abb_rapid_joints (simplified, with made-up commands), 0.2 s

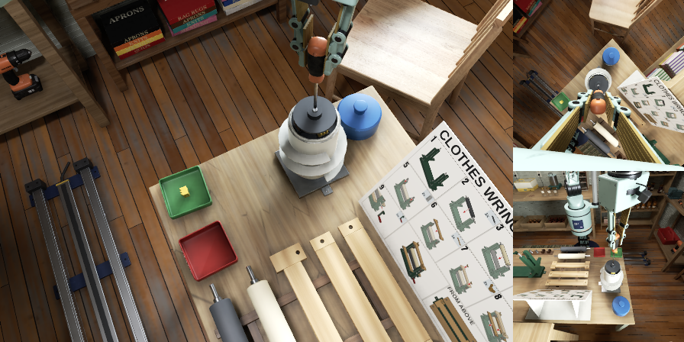R joints -23 38 73 0 69 165, 849 347 435, 0 0 -100, 62 -79 0, 31. Torso joints 152. Camera 599 -61 1034, 10 40 -91, 90 -42 -8
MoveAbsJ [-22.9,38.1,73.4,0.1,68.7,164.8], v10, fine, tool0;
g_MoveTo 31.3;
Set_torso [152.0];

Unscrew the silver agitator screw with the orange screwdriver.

MoveAbsJ [-22.9,38.2,74.0,0.1,67.9,164.1], v40, fine, tool0;
g_MoveTo 0.0;
